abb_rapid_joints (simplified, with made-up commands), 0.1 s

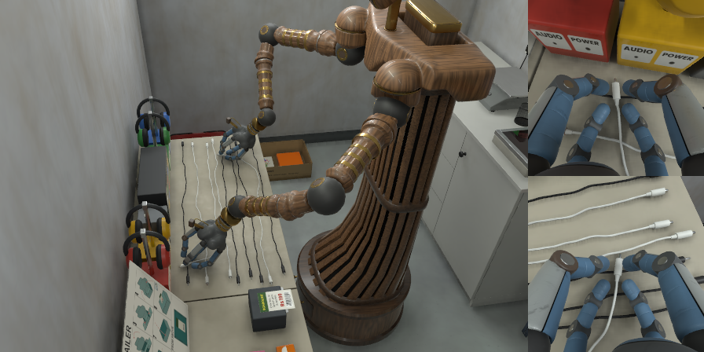R joints 54 86 -136 126 8 -72 -107, 626 -295 34, 68 -15 -72, -65 -58 -49, 33, tips 0 -26 179, 26 0 179, 0 26 179, -27 0 179. L joints 51 85 -126 100 21 -50 -124, 812 354 36, 68 14 -72, 63 -60 49, 34, tips 0 27 179, 27 0 179, 0 -27 179, -26 0 179. Torso joints 416. Base. Camera 723 1539 1381, -12 -76 -63, -99 15 1
T_ROB_R: MoveAbsJ [53.8,86.1,-136.4,126.4,8.2,-71.6,-106.6], v10, fine, tool0;
T_ROB_R: g_MoveTo 33.2;
T_ROB_R: Set_thumb [0.0,-26.3,178.9];
T_ROB_R: Set_index [26.4,-0.2,179.1];
T_ROB_R: Set_middle [-0.2,26.5,178.8];
T_ROB_R: Set_ring [-26.6,0.4,178.8];
T_ROB_L: MoveAbsJ [51.1,85.2,-126.0,99.8,21.1,-50.0,-124.0], v10, fine, tool0;
T_ROB_L: g_MoveTo 34.1;
T_ROB_L: Set_thumb [0.0,26.6,179.0];
T_ROB_L: Set_index [27.0,0.2,178.6];
T_ROB_L: Set_middle [-0.2,-27.0,179.3];
T_ROB_L: Set_ring [-26.5,-0.3,179.1];
Set_torso [416.0];
Set_base [0.0,0.0,0.0];

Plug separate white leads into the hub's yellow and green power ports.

T_ROB_R: MoveAbsJ [52.7,83.5,-134.4,124.3,10.8,-76.3,-104.1], v150, fine, tool0;
T_ROB_R: g_MoveTo 24.9;
T_ROB_R: Set_thumb [0.0,-21.3,178.9];
T_ROB_R: Set_index [21.4,-0.2,179.1];
T_ROB_R: Set_middle [-0.3,21.5,178.8];
T_ROB_R: Set_ring [-21.6,0.4,178.8];
T_ROB_L: MoveAbsJ [49.3,84.1,-125.2,97.8,22.5,-52.7,-122.7], v80, fine, tool0;
T_ROB_L: g_MoveTo 24.8;
T_ROB_L: Set_thumb [0.0,21.6,179.0];
T_ROB_L: Set_index [23.0,0.2,179.6];
T_ROB_L: Set_middle [-0.2,-21.0,179.3];
T_ROB_L: Set_ring [-20.5,-0.3,179.1];
